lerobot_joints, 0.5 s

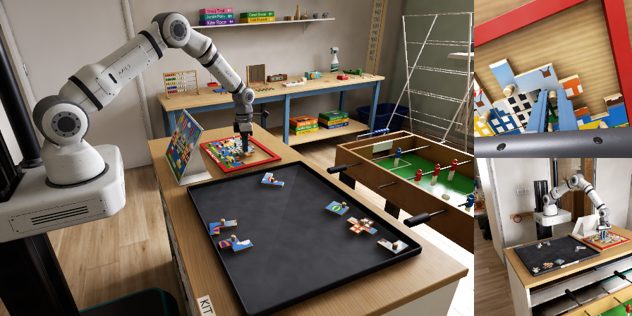R joints -19 56 82 0 42 32, 653 205 44, 0 0 -100, -22 -98 0, 10. Torso joints 552. Base. Camera 235 -860 536, 30 85 -42, 93 -36 -5
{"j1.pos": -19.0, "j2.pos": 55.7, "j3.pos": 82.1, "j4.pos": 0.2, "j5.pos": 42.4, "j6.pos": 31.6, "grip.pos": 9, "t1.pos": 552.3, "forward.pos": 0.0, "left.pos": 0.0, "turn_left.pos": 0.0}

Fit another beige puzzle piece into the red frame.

{"j1.pos": -19.1, "j2.pos": 56.4, "j3.pos": 82.1, "j4.pos": 0.2, "j5.pos": 41.6, "j6.pos": 31.7, "grip.pos": 0, "t1.pos": 552.3, "forward.pos": 0.0, "left.pos": 0.0, "turn_left.pos": 0.0}
